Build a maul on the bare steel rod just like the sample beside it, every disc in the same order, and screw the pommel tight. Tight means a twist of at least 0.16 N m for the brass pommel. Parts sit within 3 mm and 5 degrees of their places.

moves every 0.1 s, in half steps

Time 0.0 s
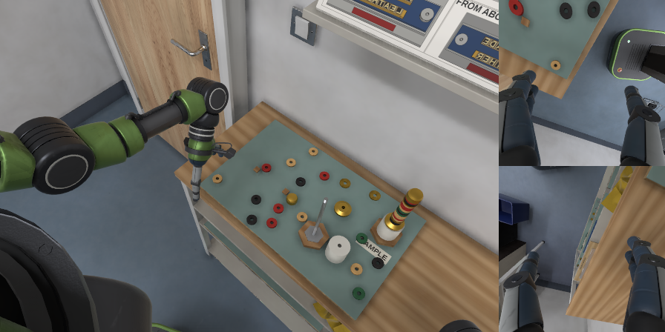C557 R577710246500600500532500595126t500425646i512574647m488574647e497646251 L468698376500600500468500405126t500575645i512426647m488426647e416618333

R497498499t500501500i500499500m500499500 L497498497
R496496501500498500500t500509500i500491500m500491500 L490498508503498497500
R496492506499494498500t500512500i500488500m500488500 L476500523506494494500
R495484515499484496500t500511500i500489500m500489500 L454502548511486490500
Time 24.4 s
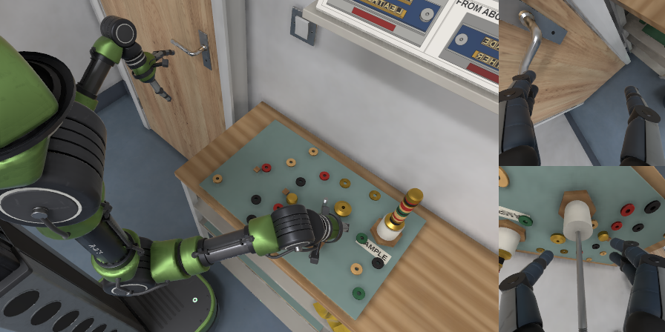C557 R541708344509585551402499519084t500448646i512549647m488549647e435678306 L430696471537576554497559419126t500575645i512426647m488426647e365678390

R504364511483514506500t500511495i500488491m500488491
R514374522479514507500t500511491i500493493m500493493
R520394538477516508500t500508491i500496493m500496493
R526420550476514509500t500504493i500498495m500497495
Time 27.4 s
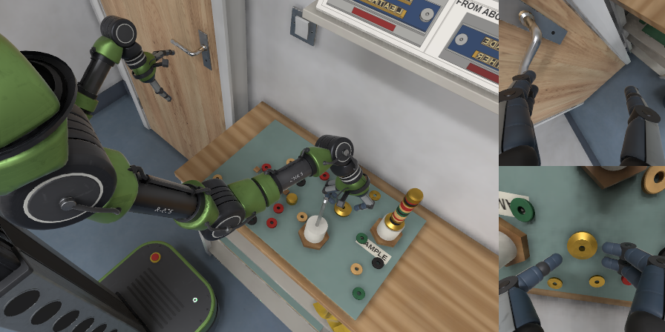C557 R567735370503600498412503548054t500464634i512535635m488535635e479666332 L430696471537576554497559419126t500575645i512426647m488426647e365678390

R499550498
R497538499
R497524499
R497516499
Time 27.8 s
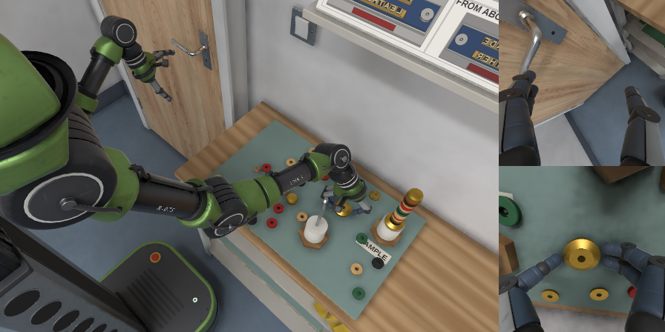C557 R567741370503600498412503548054t500464634i512535634m488535634e480666333 L430696471537576554497559419126t500575645i512426647m488426647e365678390

hold
R499508498
R499508498m500501501
hold
Ri500501502
Rm500501502
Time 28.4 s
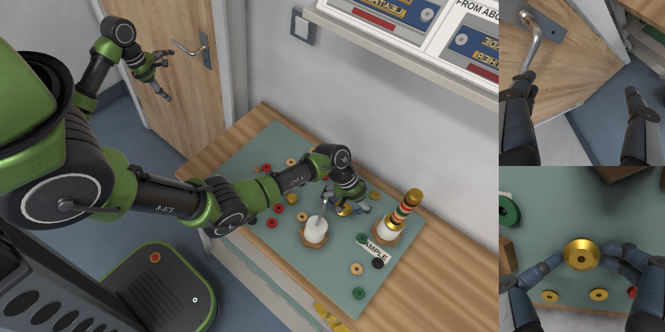C557 R567741370502600498412503547054t500464634i512535634m488535634e480665333 L430696471537576554497559419126t500575645i512426647m488426647e365678390

R497504499
R497500499
R497498499t500505496i500495497m500495497
R497498499i500495496m500495496
hold
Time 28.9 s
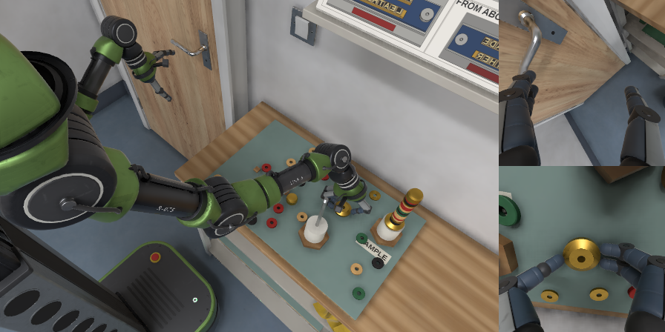C557 R568741370503600498412503548046t500468631i512531632m488531631e480665333 L430696471537576554497559419126t500575645i512426647m488426647e365678390

Rt500498500i500497498m500497498
Ri500494499m500495499
Ri500495500m500495500
Ri500495500m500495500
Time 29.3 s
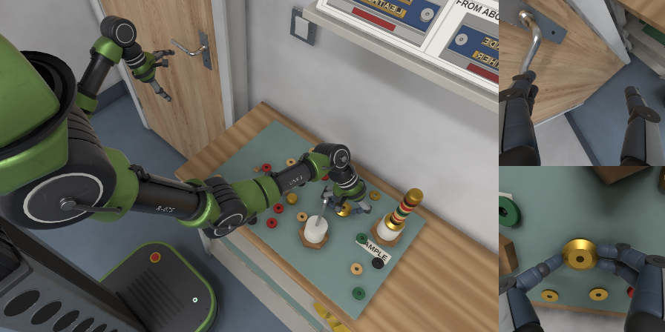C557 R567741370503600498412504548044t500466631i512527631m488527631e480666333 L430696471537576554497559419126t500575645i512426647m488426647e365678390

Rt500504498i500498499m500499499
Rt500512495i500494497m500494497
Rt500518492i500490495m500490495
Rt500516493i500488495m500488495
Rt500516492i500485494m500485494
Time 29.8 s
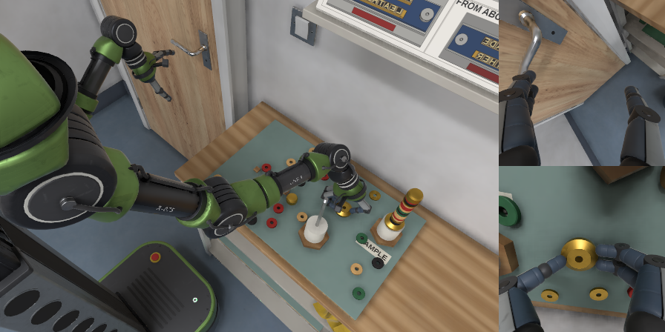C557 R567741370503600498412504548038t500471629i512526630m488526630e480666333 L430696471537576554497559419126t500575645i512426647m488426647e365678390

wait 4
R499496498
hold
hold
R500496500
hold
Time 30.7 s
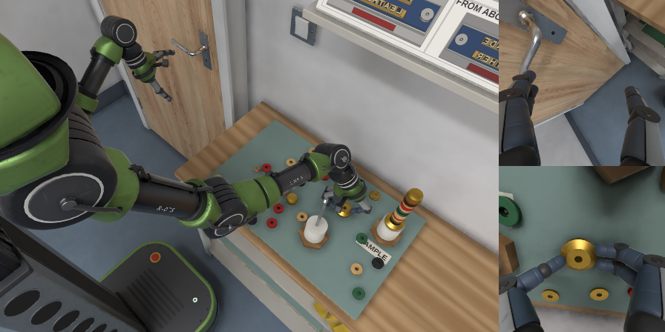C557 R568741369503600498412504548038t500470629i512525630m488525630e480666333 L430696471537576554497559419126t500575645i512426647m488426647e365678390

hold
hold
R497492499
R497486499
R497476499
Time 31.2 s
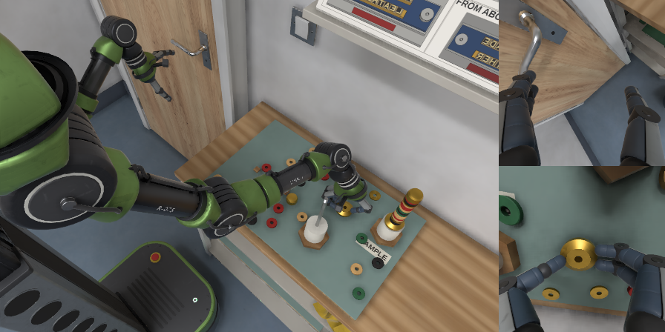C557 R568740370503600498412504548038t500470629i512525630m488525630e480666333 L430696471537576554497559419126t500575645i512426647m488426647e365678390

R497470499
R493466505
R482468510
R467474527502498499500
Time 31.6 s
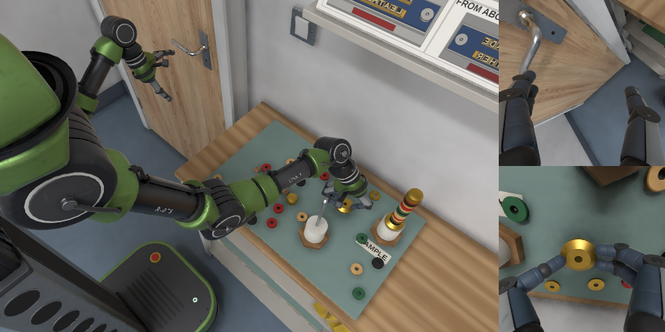C557 R566735371503600498412504548038t500470629i512525630m488525630e478666332 L430696471537576554497559419126t500575645i512426647m488426647e365678390

R449482541500496500500
R429490557500494500500
R416494568500494500500
R408500575500492500500
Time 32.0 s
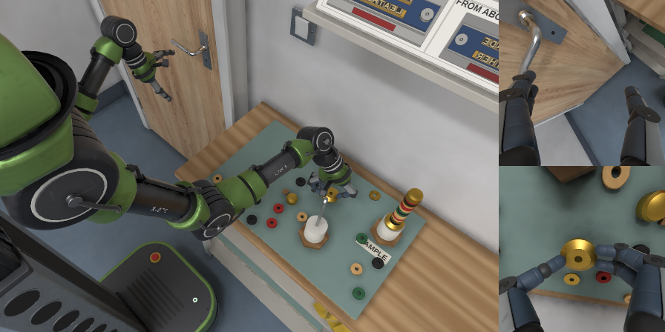C557 R555734380503600498411504545038t500470629i512525630m488525630e472669333 L430696471537576554497559419126t500575645i512426647m488426647e365678390

R407502578500492500500t500516493i500485493
R413504571500492500500
R424506561
R442510546501496502500
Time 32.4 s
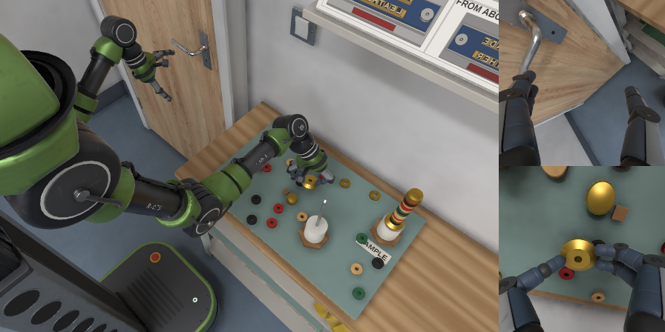C557 R541735391504600498409504541038t500470629i512525630m488525630e466670335 L430696471537576554497559419126t500575645i512426647m488426647e365678390

R460516531501496502500
R478518514
R491516505
R496510501
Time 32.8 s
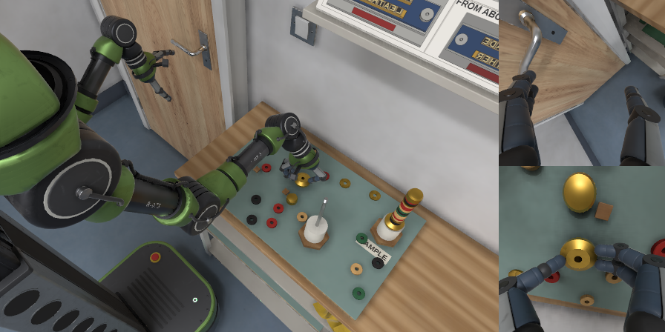C557 R538738394503600498408504540038t500470629i512525630m488524630e465670336 L430696471537576554497559419126t500575645i512426647m488426647e365678390

R498506501t500513495i500489495m500489495
Rt500504499i500496499m500496499
R499500498t500499500i500501500m500501500
Rt500498500i500502500m500502500
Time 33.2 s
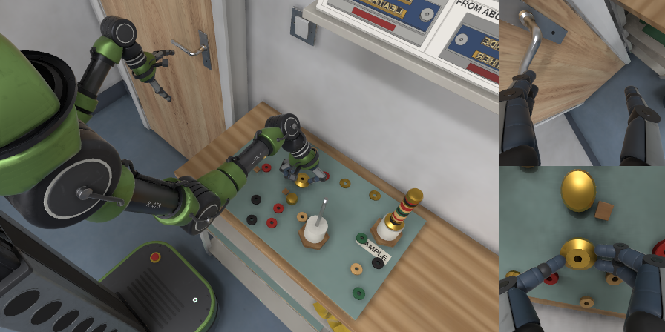C557 R538739394503600498408503540039t500469629i512525630m488525630e465670337 L430696471537576554497559419126t500575645i512426647m488426647e365678390

Rt500496503i500504500m500504500
Rt500495505i500505500m500505500
Rt500494507i500509504m500509504
Rt500495506
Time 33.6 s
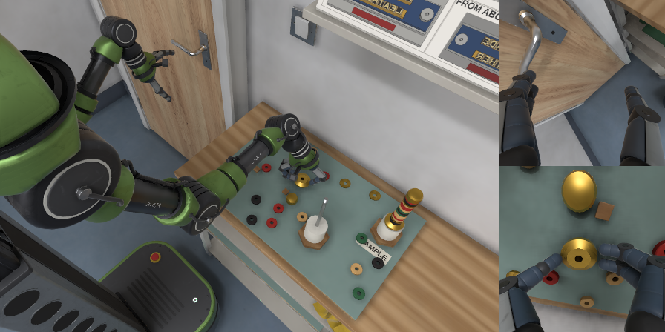C557 R538739394503600498408503540052t500463635i512532633m488532632e465670337 L430696471537576554497559419126t500575645i512426647m488426647e365678390

Rt500496505m500505504
Rt500498502
Rt500502498
R499506498504500505500t500504496
R499512498505500509500t500503496
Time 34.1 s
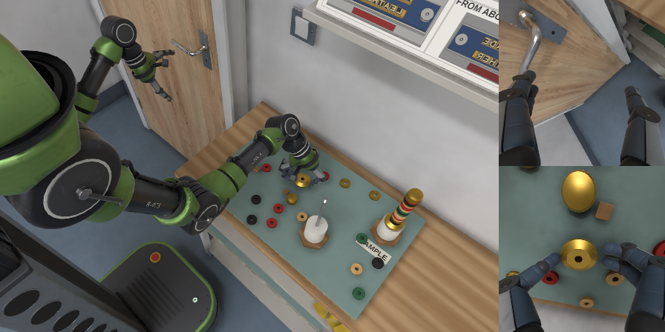C557 R537739394503600499408503540056t500462636i512535634m488535635e465670337 L430696471537576554497559419126t500575645i512426647m488426647e365678390

R499514498
R499508498
R499502498501500502500t500501499
hold
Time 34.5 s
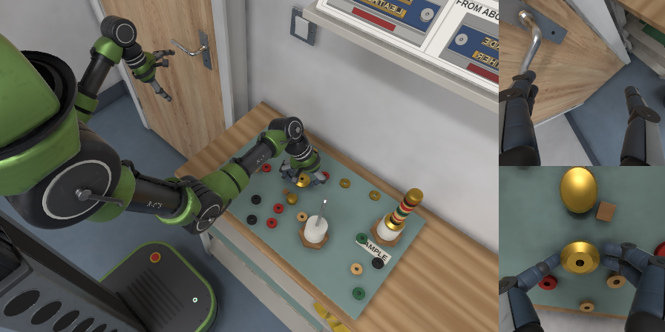C557 R538741394499600501408499540054t500464634i512535634m488535635e466670337 L430696471537576554497559419126t500575645i512426647m488426647e365678390

Ri500496496m500496495
Ri500495497m500495496
Ri500495497
Ri500496499m500496499
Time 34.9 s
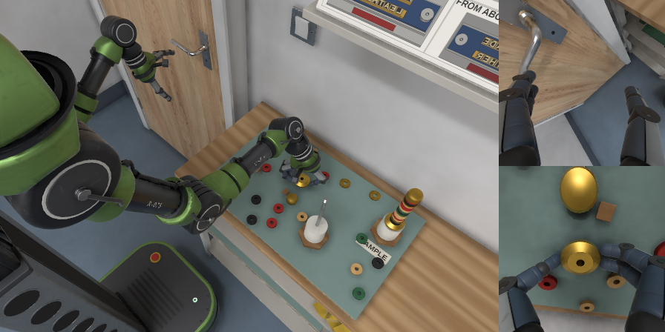C557 R538741394499600501408499540050t500464633i512531631m488531631e466670337 L430696471537576554497559419126t500575645i512426647m488426647e365678390

Ri500495499m500495499
Ri500495500m500495500
Ri500499500m500499500
Rt500509497i500496498m500496498
Rt500517494i500492496m500492496
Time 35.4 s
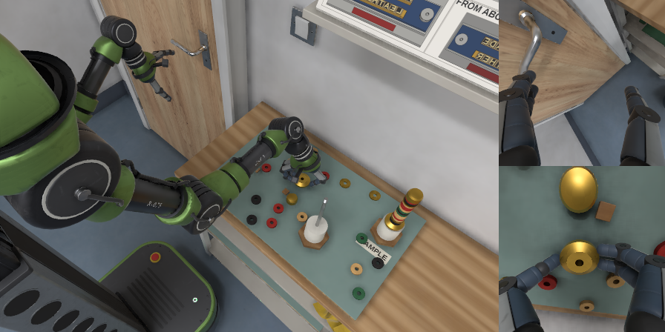C557 R538741394499600501408499540046t500464633i512527631m488527631e466670337 L430696471537576554497559419126t500575645i512426647m488426647e365678390

Rt500522491i500487495m500487495
hold
Rt500519491i500486495m500486495
hold
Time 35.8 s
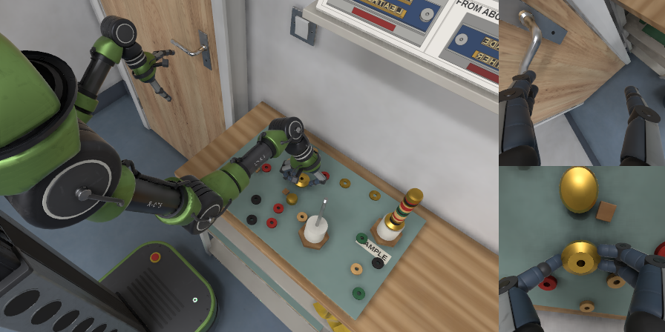C557 R538741394499600501408499540043t500467632i512527630m488527630e466670337 L430696471537576554497559419126t500575645i512426647m488426647e365678390

hold
R499490498
R499482498
R499468498
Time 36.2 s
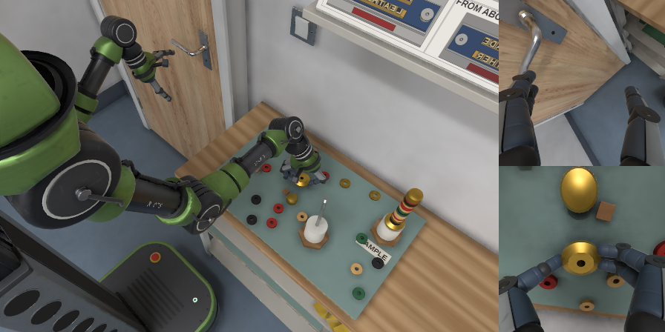C557 R538741394499600501408499540043t500467631i512527630m488527630e466670337 L430696471537576554497559419126t500575645i512426647m488426647e365678390

R497454499
R499434496
R500416489
R503400473500496500500
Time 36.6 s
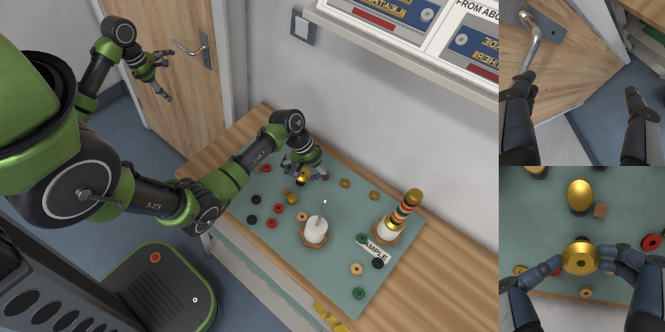C557 R538731394499600501408499540043t500467631i512527630m488527630e465670335 L430696471537576554497559419126t500575645i512426647m488426647e365678390

R505390456501492502500
R506386439501488502500
R509386429501486502500
R510390420498486501500
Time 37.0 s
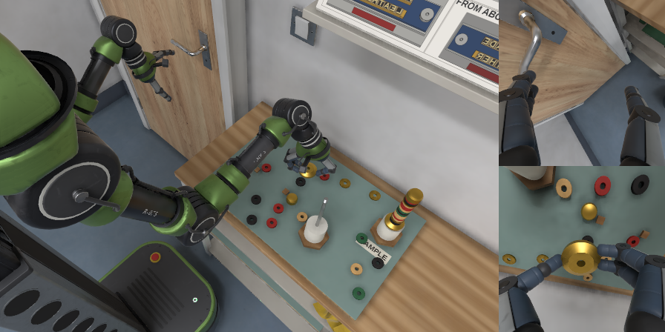C557 R539713386498600501406498535043t500467631i512527630m488527630e463672330 L430696471537576554497559419126t500575645i512426647m488426647e365678390

R513392417498484501500
R512394415498484501500
R512394413500484500500
R512394413500484500500
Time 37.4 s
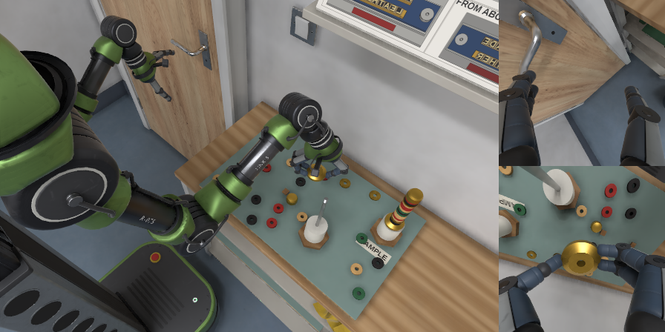C557 R541696372498600501404498526043t500467631i512527630m488527630e464673326 L430696471537576554497559419126t500575645i512426647m488426647e365678390

R510398414501484502500
R510408420499486503500
R509422431498488501500
R507444447498490501500
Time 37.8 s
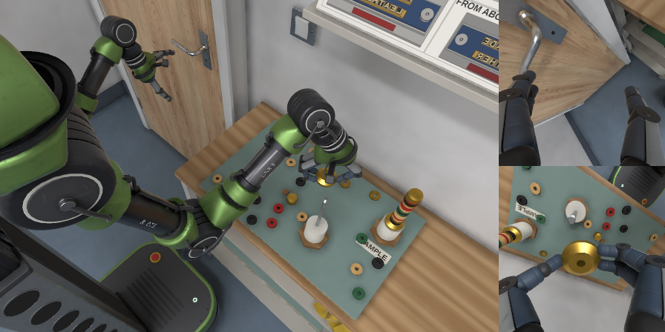C557 R543680359497600501402497518043t500467631i512527630m488527630e467673324 L430696471537576554497559419126t500575645i512426647m488426647e365678390

R504468464t500518493i500486494m500486494
R501488478
R499502492500498500500
R497506497
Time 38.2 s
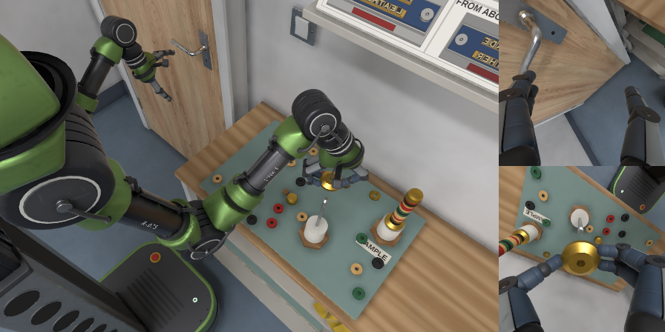C557 R544677354497600500401497515043t500467631i512527630m488527630e468673323 L430696471537576554497559419126t500575645i512426647m488426647e365678390

R497508499
hold
hold
hold
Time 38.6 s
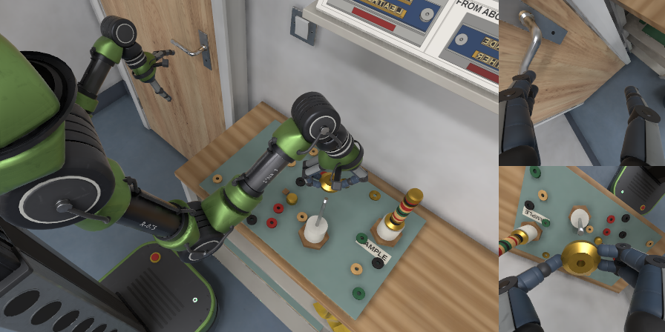C557 R544678354497600500401497515043t500467631i512527630m488527630e468673322 L430696471537576554497559419126t500575645i512426647m488426647e365678390

R497498499
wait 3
R491512476
R486526456501500497500
R486534454
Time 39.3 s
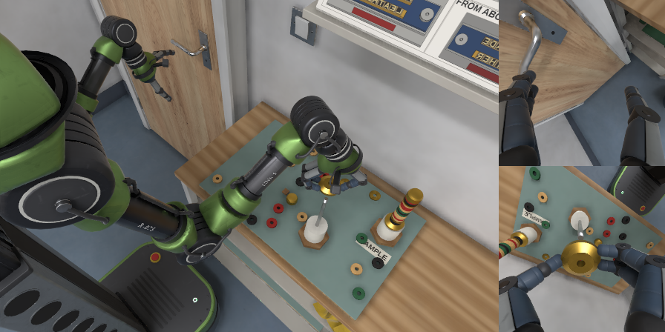C557 R544680352497600500401497515043t500467631i512527630m488527630e466674320 L430696471537576554497559419126t500575645i512426647m488426647e365678390

R490530472
R494524489
R497520499502500499500
R497520499506500498500
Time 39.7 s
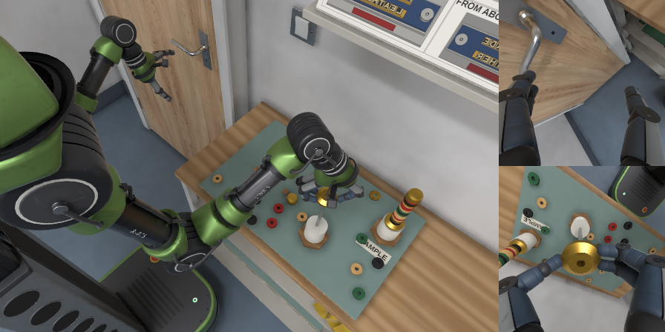C557 R543685348498600501401498515043t500467631i512527630m488527630e461676317 L430696470537576554497559419126t500575645i512426647m488426647e365678390

R497520497512500498500
R496524495
R497524497508500499500
R497520497
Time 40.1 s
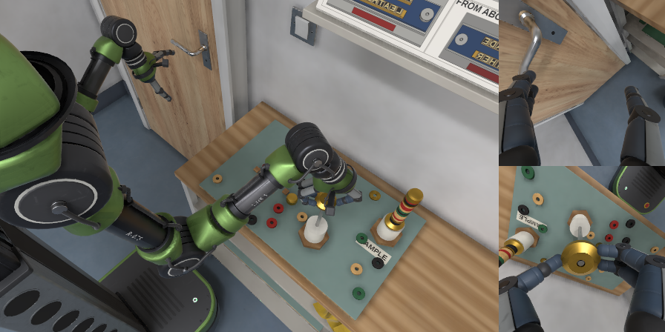C557 R542689348499600506401498515043t500467631i512527630m488527630e458676315 L430696471537576554497559419126t500575645i512426647m488426647e365678390

hold
hold
hold
hold
